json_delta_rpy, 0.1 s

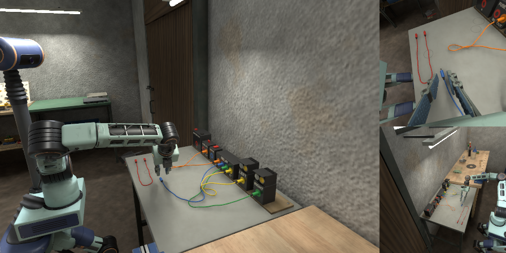R 447 -82 68, 3 59 -80, 100 -6 0, 28. Base. Camera 249 -970 559, 33 89 -30, 93 -36 -3

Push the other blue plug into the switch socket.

{"arm": {"position": {"x": 0.3, "y": -0.4, "z": -1.5}}}
